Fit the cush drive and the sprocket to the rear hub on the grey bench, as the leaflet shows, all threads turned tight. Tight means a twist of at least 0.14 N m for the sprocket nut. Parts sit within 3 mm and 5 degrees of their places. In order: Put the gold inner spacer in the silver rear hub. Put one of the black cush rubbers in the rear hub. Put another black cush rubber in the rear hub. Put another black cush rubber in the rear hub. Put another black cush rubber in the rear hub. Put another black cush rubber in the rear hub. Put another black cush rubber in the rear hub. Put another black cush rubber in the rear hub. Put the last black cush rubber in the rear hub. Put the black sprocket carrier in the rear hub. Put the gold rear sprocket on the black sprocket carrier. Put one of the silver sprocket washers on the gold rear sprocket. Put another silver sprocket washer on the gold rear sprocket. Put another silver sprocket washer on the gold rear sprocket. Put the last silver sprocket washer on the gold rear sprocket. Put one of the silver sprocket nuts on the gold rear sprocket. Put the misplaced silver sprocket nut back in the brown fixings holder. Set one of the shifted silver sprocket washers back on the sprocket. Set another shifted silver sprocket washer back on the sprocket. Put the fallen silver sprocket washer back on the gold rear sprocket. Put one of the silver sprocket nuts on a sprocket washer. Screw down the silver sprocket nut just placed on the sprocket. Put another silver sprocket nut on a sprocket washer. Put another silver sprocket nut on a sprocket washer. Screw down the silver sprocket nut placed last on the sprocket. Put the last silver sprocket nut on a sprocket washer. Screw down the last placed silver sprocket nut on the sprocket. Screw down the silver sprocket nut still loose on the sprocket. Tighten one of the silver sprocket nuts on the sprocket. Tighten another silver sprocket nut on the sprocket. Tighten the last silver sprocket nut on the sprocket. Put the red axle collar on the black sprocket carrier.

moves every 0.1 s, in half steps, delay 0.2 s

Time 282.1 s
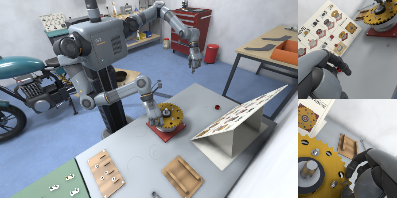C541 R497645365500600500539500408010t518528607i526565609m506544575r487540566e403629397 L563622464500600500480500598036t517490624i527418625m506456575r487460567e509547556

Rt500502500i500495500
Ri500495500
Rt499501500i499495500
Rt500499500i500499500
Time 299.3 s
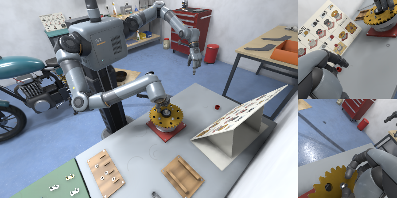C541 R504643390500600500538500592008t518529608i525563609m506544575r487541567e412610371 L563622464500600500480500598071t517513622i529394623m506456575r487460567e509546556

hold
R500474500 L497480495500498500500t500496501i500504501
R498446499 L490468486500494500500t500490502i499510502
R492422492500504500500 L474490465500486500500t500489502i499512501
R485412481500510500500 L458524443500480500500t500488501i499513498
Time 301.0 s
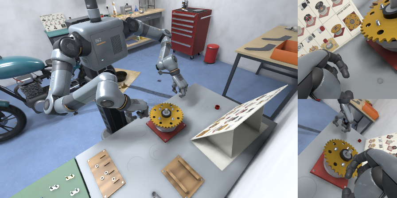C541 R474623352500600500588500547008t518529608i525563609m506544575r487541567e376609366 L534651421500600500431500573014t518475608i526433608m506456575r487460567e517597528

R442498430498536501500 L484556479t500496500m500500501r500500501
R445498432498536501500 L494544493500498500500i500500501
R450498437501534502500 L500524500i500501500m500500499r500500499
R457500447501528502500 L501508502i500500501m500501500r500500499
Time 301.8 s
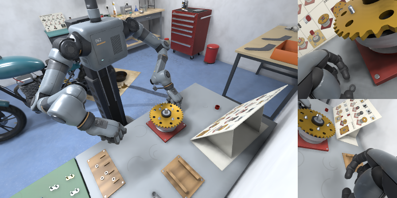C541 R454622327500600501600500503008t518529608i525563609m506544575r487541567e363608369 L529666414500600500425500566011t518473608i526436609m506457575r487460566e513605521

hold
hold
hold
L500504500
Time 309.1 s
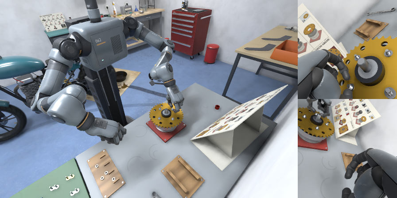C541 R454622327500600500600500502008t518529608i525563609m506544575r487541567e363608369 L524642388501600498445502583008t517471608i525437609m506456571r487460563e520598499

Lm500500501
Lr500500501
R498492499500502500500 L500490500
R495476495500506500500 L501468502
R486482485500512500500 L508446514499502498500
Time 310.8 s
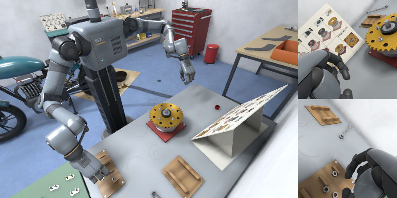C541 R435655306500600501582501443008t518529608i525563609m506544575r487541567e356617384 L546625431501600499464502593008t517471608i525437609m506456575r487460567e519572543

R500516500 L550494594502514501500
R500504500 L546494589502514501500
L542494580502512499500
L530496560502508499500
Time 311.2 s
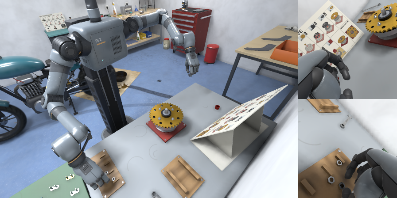C541 R434664305500600500580500440008t518529608i525563609m506544575r487541567e357619386 L556624452500600499474501597008t517471608i525437609m506456575r487460567e512557554

L513498527
hold
L499500498501500502500
hold
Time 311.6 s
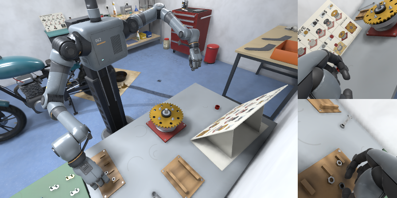C541 R434664305500600500580500440008t518529608i525563609m506544575r487541567e358619386 L563622464500600500480500598008t517471608i525437609m506456575r487460567e509550556

hold
R503512503500502500500
R505524503
R504518501
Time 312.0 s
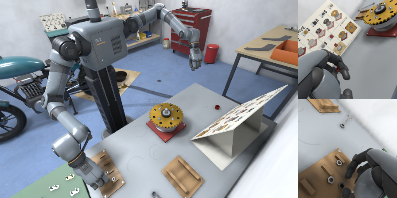C541 R434664305500600500580500440008t518529608i525563609m506544575r487541567e358620386 L563622464500600500480500598008t517471608i525437609m506456575r487460567e509550556

L500500500
R500500500
hold
Rt500502500i500497500
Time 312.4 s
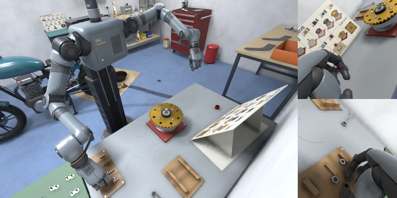C541 R435668305500600500580500440008t518529608i525563609m506544575r487541567e359620387 L563622464500600500480500598008t517471608i525437609m506456575r487460567e509550556

Rt500505500i500495500
hold
Ri500495500
Rt500502500i500495500
Rt500499500i500497500
Rt500500499i500498498
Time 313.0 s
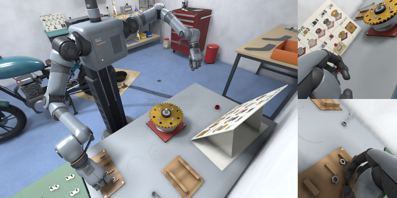C541 R435668305500600500580500440001t518533608i525558609m506544575r487541567e359620387 L563623464500600500480500598008t517471608i525437609m506456575r487460567e509550556

Rt501502498i500497497m500500497r500500497
Ri500498498
Rt501505499i500496499m500500497
Rt500505499m500500497r500500497
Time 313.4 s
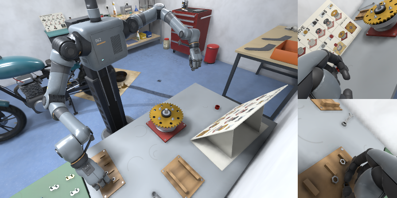C541 R435667305500600500580500440001t517532607i525556609m506544574r487541566e359620387 L563623464500600500480500598008t517471608i525437609m506456575r487460567e509550556

Rm500500497r500500497
Rt500504498m500500497
R500498500m500500497r500500497
R503478503
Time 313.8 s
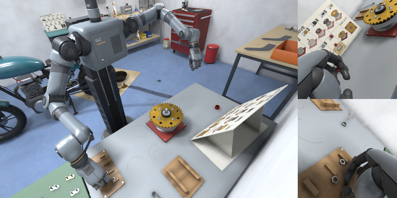C541 R435667305500600500580500440001t518533608i525556609m506544570r487541562e359620387 L563622464500600500480500598008t517471608i525437609m506456575r487460567e509550556

R508454508m500500497r500501498
R530446529
R553448552
R567458565
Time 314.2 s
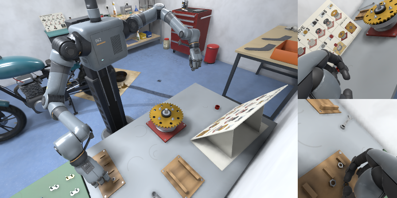C541 R436662306500600500580500440001t517533608i525556609m506544567r487541559e358620386 L563623464500600500480500598008t517471608i525437609m506456575r487460567e509550556

R572466570
R575470573
R575470573
R575472573
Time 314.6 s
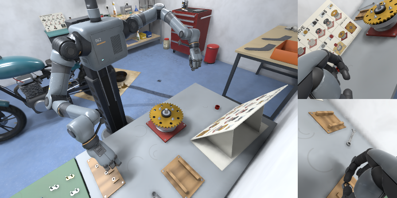C541 R449653319500600500580500439001t517533607i525556609m506544565r487542559e361622388 L563623464500600500480500598008t517471608i525437609m506456575r487460567e509550556

R575472571
R575470571
R573470574502498499500
R573472574
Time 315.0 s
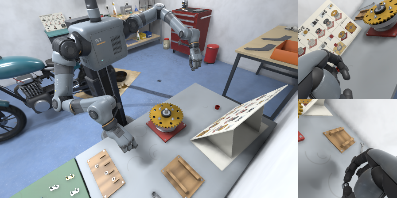C541 R466647335500600500580500439001t517533607i525556609m506544565r487542559e370625388 L563622464500600500480500598008t517471608i525437609m506456575r487460567e509550556

R575472573
R575472571
R575472571
R570478568
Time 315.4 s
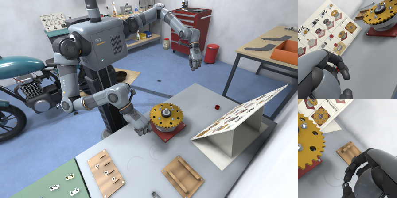C541 R482640351500600500580501440000t517533607i525556609m506544565r487542559e383627388 L563622464500600500480500598008t517471608i525437609m506456575r487460567e509550556

R564484564
R545502546
R526518526
R509518510
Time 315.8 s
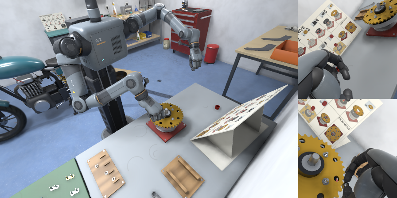C541 R497635366499600500580501440000t517533607i525556609m506544565r487542559e398627389 L563623464500600500480500598008t517471608i525437609m506456575r487460567e509550556

hold
hold
hold
R501504502502500499500
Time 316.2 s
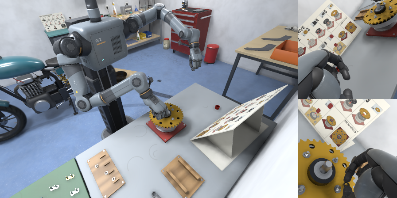C541 R501638370500600501580501440000t517533607i525556609m506544565r487542559e400627391 L563622464500600500480500598008t517471608i525437609m506456575r487460567e509550556

R501508504506500498500
R501510504506500498500
R501510502504500501500
R501506502
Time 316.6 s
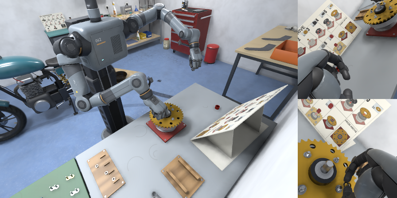C541 R501639370500600503580502440000t517533607i525556609m506544565r487542559e400628391 L563623464500600500480500598008t517471608i525437609m506456575r487460567e509550556

hold
hold
hold
R500502500
R500504500
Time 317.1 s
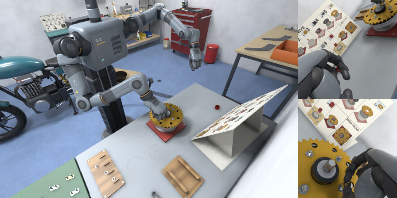C541 R501640371500600504580503440000t517533607i525556609m506544565r487542559e400628392 L563623464500600500480500598008t517471608i525437609m506456575r487460567e509550556

R498508501
R498508501
R500506500
R500506500
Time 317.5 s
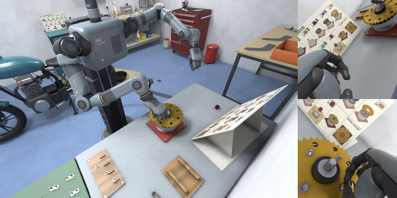C541 R501641371500600504580503440000t517533607i525556609m506544565r487542559e400628392 L563623464500600500480500598008t517471608i525437609m506456575r487460567e509550556

hold
R500500500
hold
hold
hold
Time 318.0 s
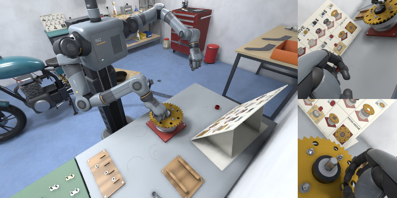C541 R501642371500600504580503440001t517533607i525556609m506544565r487542558e399628392 L563623464500600500480500598008t517471608i525437609m506456575r487460567e509550556

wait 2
Rt501503499i500496497m500501500r500501499
Rt501501500i500498499
Rt500499500i500501500m500499500r500499500
Rm500499500r500499501
Rt500498500i500502500
Rt500496500i501506500m500500503r500500503
Rt500498500m500500506r500499505
Rm500500506r500499506
Rm500500506r500499505
hold
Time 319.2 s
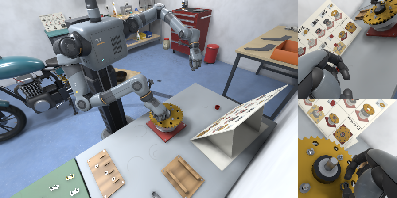C541 R501642371500600504580503440007t517530607i525562609m506543570r487540563e399628392 L563623464500600500480500598008t517471608i525437609m506456575r487460567e509550556

Rm500500503r500500502
hold
hold
R500500500500504500500t500498500i500502500
R498500501499510498500
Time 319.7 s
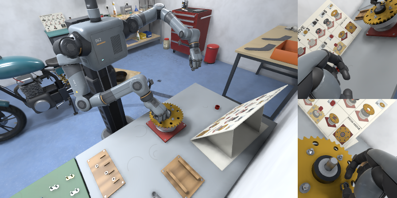C541 R501642371500600504580503440007t517530607i525563609m506543575r487540567e399628392 L563623464500600500480500598008t517471608i525437609m506456575r487460567e509550556

R498500501498516499500
R499500502496524501500
R497502503496530501500
R497502503496532501500
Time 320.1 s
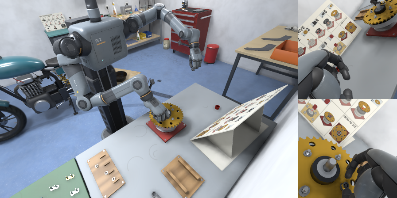C541 R501642371501600503574502433009t517528607i526564609m506543575r487540567e400629393 L563622464500600500480500598008t517471608i525437609m506456575r487460567e509550556

R498504501496528501500e510498499
R501504502498522501500e507494486
R498506501498514501500
R498508501
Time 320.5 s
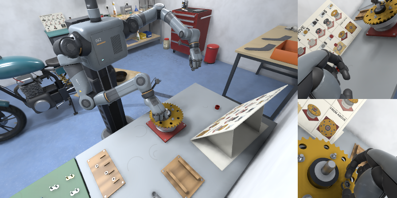C541 R501643371501600501558500418009t517528607i526564609m506543575r487540567e402629396 L563623464500600500480500598008t517471608i525437609m506456575r487460567e509550556

R500510500500502500500
R500510500
R498508501
hold
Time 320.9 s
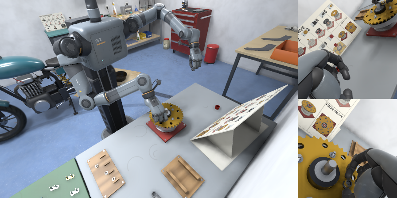C541 R501645371500600500554500416009t517528607i526564609m506543575r487540567e403629395 L563622464500600500480500598008t517471608i525437609m506456575r487460567e509550556

R500500500
hold
hold
hold
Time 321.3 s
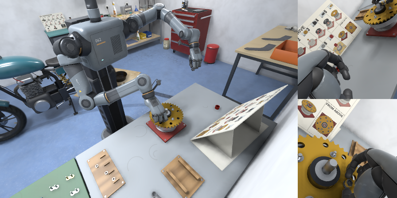C541 R501645371501600500554500416009t517528607i526564609m506543575r487540567e402629395 L563622464500600500480500598008t517471608i525437609m506456575r487460567e509550556

Ri500501500
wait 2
R500498500
R499496504501500502500
R501496518
R498498525
R482498501
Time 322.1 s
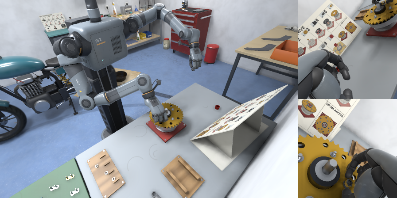C541 R500644372500600500554500416010t517528607i526565609m506543575r487540567e403629395 L563623464500600500480500598008t517471608i525437609m506456575r487460567e509550556

R472498472i500499500
R491500459
R518500466
R537500499
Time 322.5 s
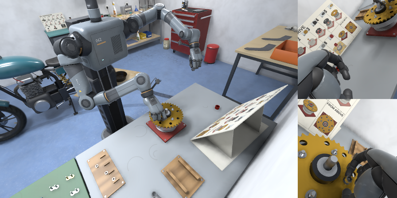C541 R498644372500600500554500416011t517528607i526567610m506543575r487540567e401629396 L563623464499600500480500598008t517471608i525437609m506456575r487460567e509550556

R537500530e527490493
R511498543e503498495
R479500530t502501500
R461500500
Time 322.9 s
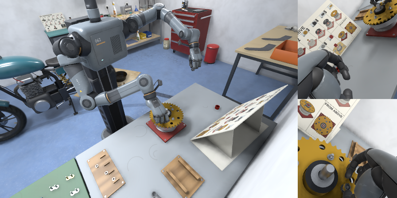C541 R503644371500600501554501416011t515527608i526564609m506543575r487540567e405627394 L563622464500600500480500598008t517471608i525437609m506456575r487460567e509550556

R461500471
R489500457
R520500466
R539500500
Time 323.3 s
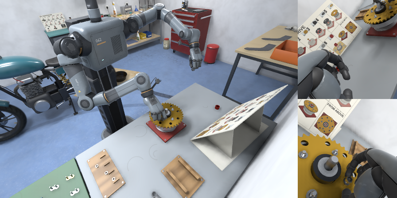C541 R498644372500600500554500416011t517528608i526567610m506543575r487540567e400629394 L563623464499600500480500598008t517471608i525437609m506456575r487460567e509550556

R537500532
R510500545
R480500532
R461500500
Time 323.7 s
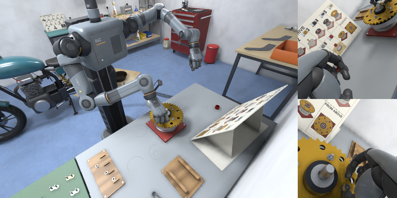C541 R503644371499600501554501416011t515526608i526564609m506543575r487540567e405627393 L563622464500600500480500598008t517471608i525437609m506456575r487460567e509550556

R463500468e465502486
R488502456
R518500468500500500500
R539498500
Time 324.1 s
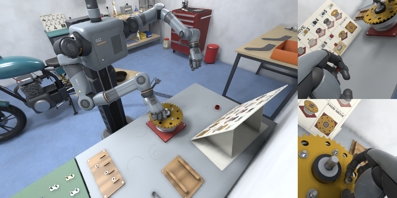C541 R498644372500600500554500416011t517528608i526567610m506543575r487540567e400629394 L563623465499600500480500598008t517471608i525437609m506456575r487460567e509550556

R537500532
R509500543
R480500532
R463500500
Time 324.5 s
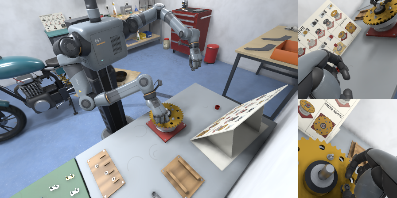C541 R503644372500600500554500416011t516527608i526564609m506543575r487540567e405628394 L563622464500600500480500598008t517471608i525437609m506456575r487460567e509550556

R463500468
R488500456
R520500468
R539500500e533488491
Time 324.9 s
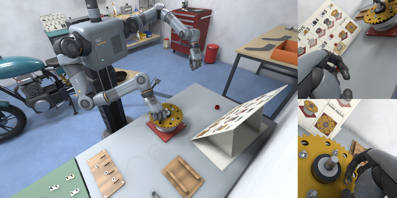C541 R498644372500600500554500416011t517528608i526566610m506543575r487540567e400629394 L563623465499600500480500598008t517471608i525437609m506456575r487460567e509550556

R537500532
R510500545
R480500534t503502499
R461500500
